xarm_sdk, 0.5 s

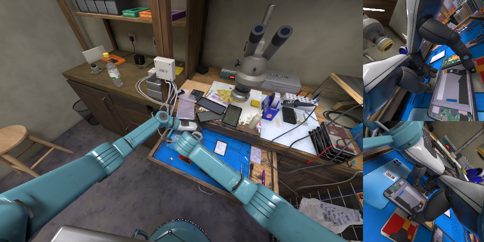R 515 -9 27, 2 -1 -100, 91 -41 2, 66, tips 15 6 125, 21 88 125, 4 88 125. L 582 -16 25, 8 -42 -90, -18 89 -43, 12, tips 16 -34 124, 21 -61 125, 4 -60 126. Base. Camera 193 11 585, 65 9 -75, 14 -99 0
right.set_servo_cartesian([515.4, -9.2, 26.9, 178.7, -0.1, 65.5])
right.set_gripper_position(587)
right.move_thumb(15.3, 6.4, 124.5)
right.move_index(21.1, 87.7, 125.2)
right.move_middle(4.1, 87.9, 124.8)
left.set_servo_cartesian([581.6, -16.2, 24.6, -154.5, -0.3, -168.9])
left.set_gripper_position(103)
left.move_thumb(15.5, -34.0, 124.2)
left.move_index(21.2, -60.9, 125.4)
left.move_middle(4.4, -60.4, 125.6)
base.move(0.0, 0.0, 0.0)

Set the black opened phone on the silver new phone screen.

right.set_servo_cartesian([512.3, -18.5, 27.5, 178.8, 0.1, 65.6])
right.set_gripper_position(591)
right.move_thumb(15.4, 5.8, 124.5)
right.move_index(21.1, 87.4, 125.7)
right.move_middle(4.4, 87.7, 124.7)
left.set_servo_cartesian([580.1, -13.9, 14.7, -155.1, -0.2, -169.0])
left.set_gripper_position(244)
left.move_thumb(11.7, -18.0, 126.2)
left.move_index(21.6, -60.2, 125.5)
left.move_middle(4.4, -60.4, 125.5)
